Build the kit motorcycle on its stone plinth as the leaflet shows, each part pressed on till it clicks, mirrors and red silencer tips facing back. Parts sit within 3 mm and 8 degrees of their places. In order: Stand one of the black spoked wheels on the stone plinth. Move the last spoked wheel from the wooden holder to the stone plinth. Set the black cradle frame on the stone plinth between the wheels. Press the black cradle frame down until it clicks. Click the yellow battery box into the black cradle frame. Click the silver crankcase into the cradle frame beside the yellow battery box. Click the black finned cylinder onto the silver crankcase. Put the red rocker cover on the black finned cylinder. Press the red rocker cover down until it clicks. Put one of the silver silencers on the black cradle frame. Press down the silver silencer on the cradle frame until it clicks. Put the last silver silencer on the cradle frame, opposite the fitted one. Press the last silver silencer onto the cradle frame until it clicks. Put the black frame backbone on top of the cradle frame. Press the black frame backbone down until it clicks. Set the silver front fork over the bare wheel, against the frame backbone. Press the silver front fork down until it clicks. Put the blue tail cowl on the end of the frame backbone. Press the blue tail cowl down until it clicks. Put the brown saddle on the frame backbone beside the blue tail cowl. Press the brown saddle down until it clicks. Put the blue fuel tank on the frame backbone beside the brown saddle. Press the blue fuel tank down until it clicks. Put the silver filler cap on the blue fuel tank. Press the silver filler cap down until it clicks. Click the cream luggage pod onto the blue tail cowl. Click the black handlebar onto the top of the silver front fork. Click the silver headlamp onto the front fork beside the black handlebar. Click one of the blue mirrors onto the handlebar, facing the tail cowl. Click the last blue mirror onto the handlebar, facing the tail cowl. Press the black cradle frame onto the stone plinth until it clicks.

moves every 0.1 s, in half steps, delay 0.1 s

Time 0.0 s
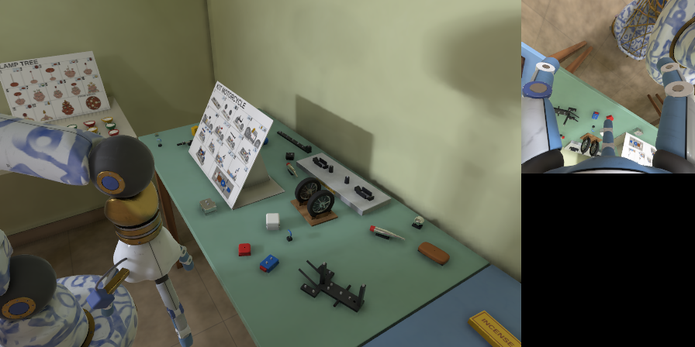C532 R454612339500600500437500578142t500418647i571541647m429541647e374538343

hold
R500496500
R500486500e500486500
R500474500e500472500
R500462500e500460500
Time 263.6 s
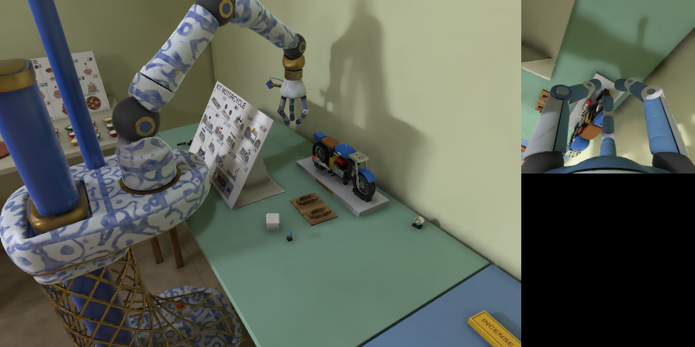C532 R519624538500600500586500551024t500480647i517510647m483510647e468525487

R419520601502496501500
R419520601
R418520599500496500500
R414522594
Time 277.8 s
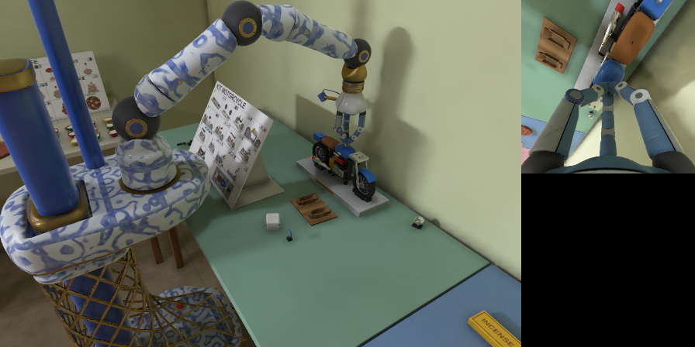C532 R560618490500600501589499546000t500493647i506504648m493504647e486532464

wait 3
Ri493496496m506497497
hold
hold
R500502500t500505498
R500504500i494496496
R500510500t500504498
R500512500t500504497i494497496
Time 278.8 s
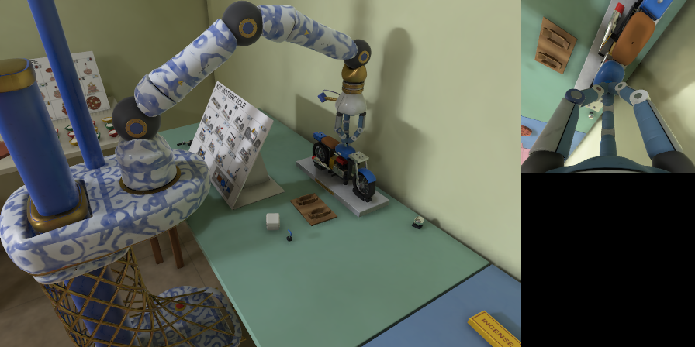C532 R560619490500600501589499546000t500493647i506504648m493504647e486532465

R498516499
R500520500
R500524500
R498524499
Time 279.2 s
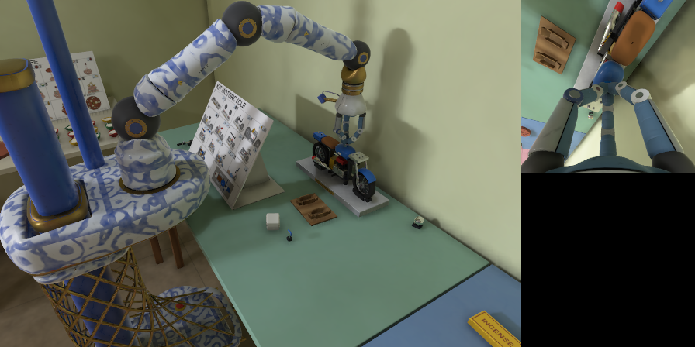C532 R560620490501600501589498546000t500492647i506503647m493503646e486532465

hold
R498524499t500504498
hold
Ri494499498
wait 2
R498518499m505498498
R498510499t500504498
R498502499
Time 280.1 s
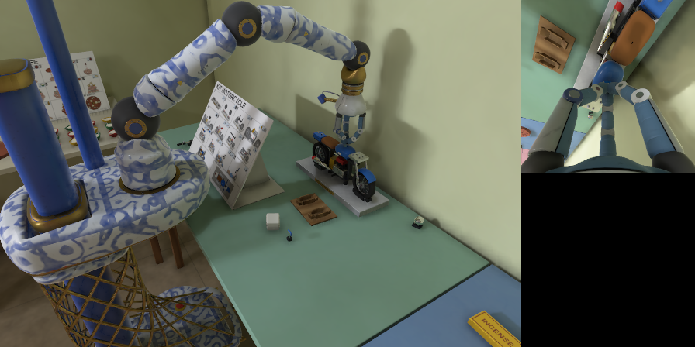C532 R560620490501600501589498546000t500492647i506503646m493503646e486532465

R498494499
R498490499
R500488500t500503498
hold
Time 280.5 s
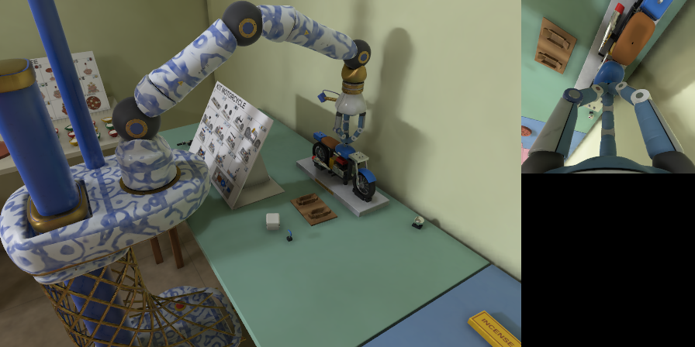C532 R559619490500600501589499546000t500492647i506504647m493504647e486532464

Ri495498497
hold
hold
R498498495500498500500
R494498489500494500500
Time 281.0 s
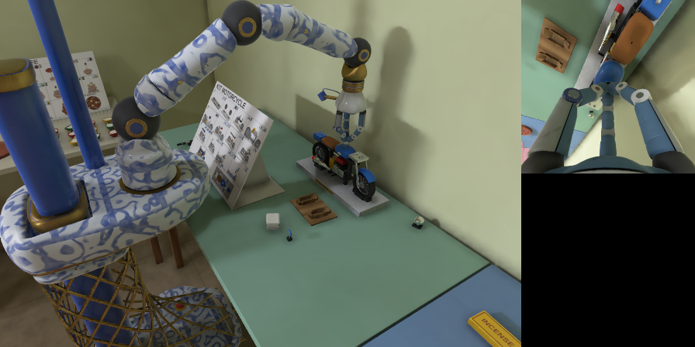C532 R560618490500600501589499546000t500492646i506504647m493504647e485531464

R482504472500486500500
R470512455500476500500
R453524436500466500500
R436536424500458500500t500504498
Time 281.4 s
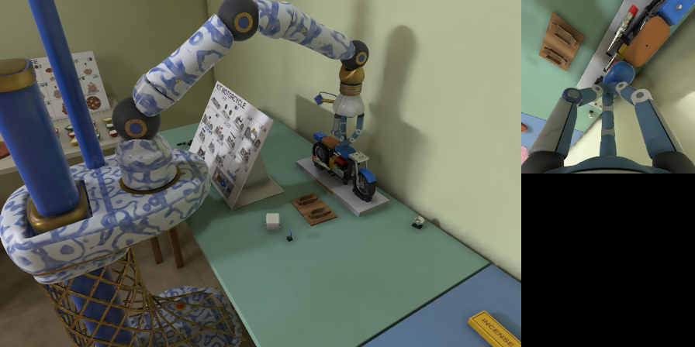C532 R556619484501600501584499555000t500492646i506504647m493504647e483528461

R419544422500452500500
R411548427499452502500
R402548436499450502500
R397548441499450502500
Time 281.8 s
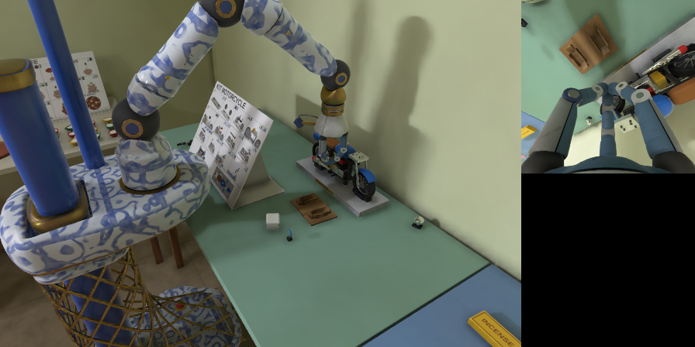C532 R538629467501600501558499581000t500492646i506504647m493504647e474516449

R394548443499450502500
R395550446499452502500
R400550451499454502500
R407548454499456502500
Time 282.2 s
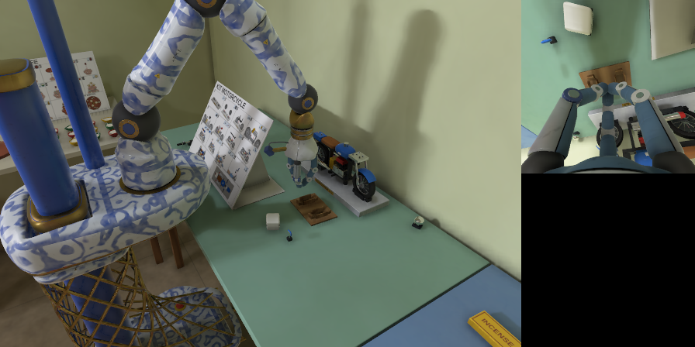C532 R519639456501600501529499596000t500492646i506504647m493504647e469513444

R425542462499464502500
R444536474499474502500
R467526485500486500500
R486516493500494500500
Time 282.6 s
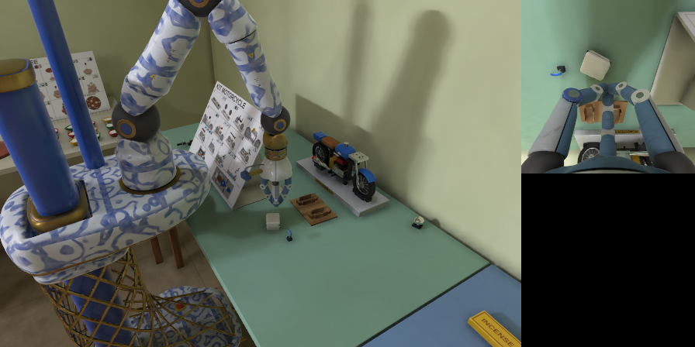C532 R502649448500600501502499600000t500492646i506504647m493504647e469512439

R495508497
hold
hold
hold
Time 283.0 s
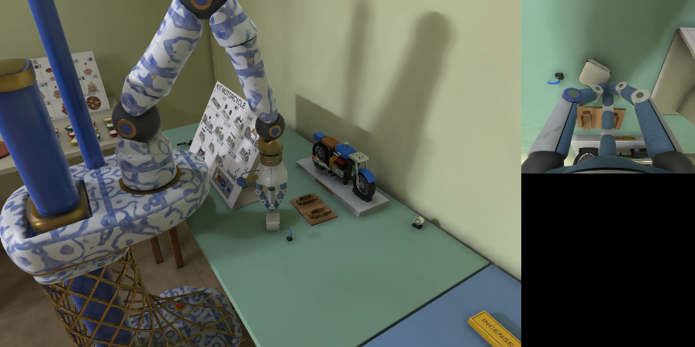C532 R501650447501600501500499600000t500492646i506504647m493504647e469513439

Rt500493499i506504500m495503500
hold
Rt500491501
Rt500488503i506503500m495503500
Rt500487503m496503500
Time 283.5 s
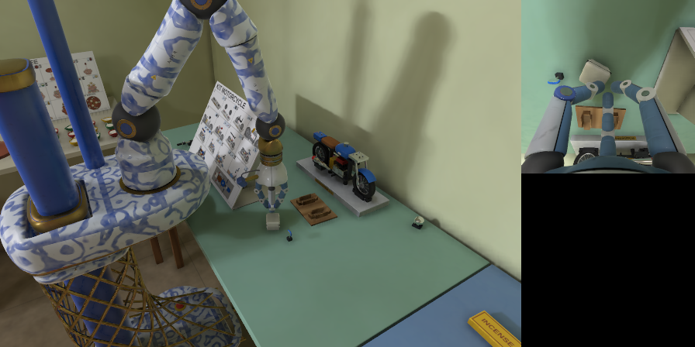C532 R501650448501600501500499600014t500482647i512508647m488506647e469513439

Rt500488502
Rt500489501
Rt500489501
Rt500489500
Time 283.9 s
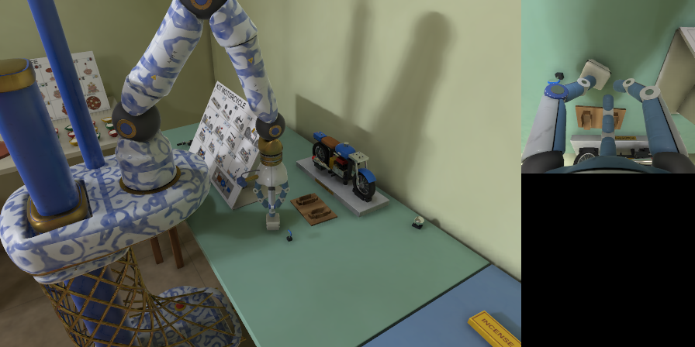C532 R501650448501600501500499600028t500467649i515509646m485509647e469513439

Rt500489500
Rt500489500
Rt500489499
Rt500496498
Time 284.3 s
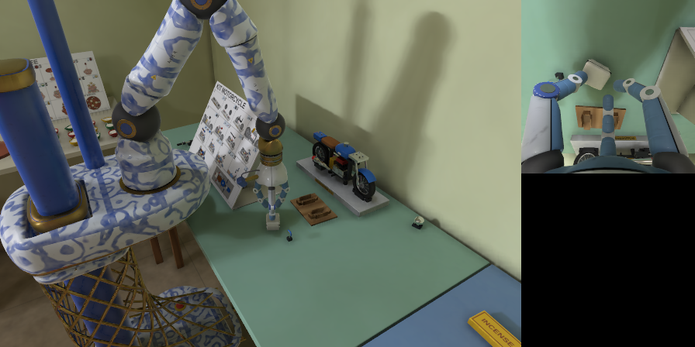C532 R501650448501600501500499600038t500454649i515509646m485509647e469513439

Rt500490498
Rt500488498
Rt500489499
hold
